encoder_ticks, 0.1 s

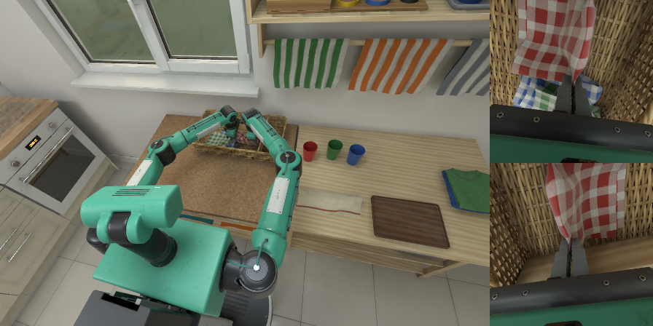R joints 87 7 -96 47 89 -79 -50, 788 -55 66, 10 1 -100, 100 2 10, 4. L joints 82 8 -82 49 76 -85 -48, 785 59 69, 10 0 -100, -100 -2 -10, 3. Torso joints 541. Base. Camera -30 -320 1038, 55 23 -80, 25 -96 -11
3040,2128,956,2586,3056,1152,1479,4,2980,2137,1110,2603,2913,1082,1498,3,541,0,0,2048

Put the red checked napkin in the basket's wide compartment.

3025,2116,951,2563,3092,1115,1461,4,2964,2126,1117,2580,2939,1045,1483,3,539,0,0,2048
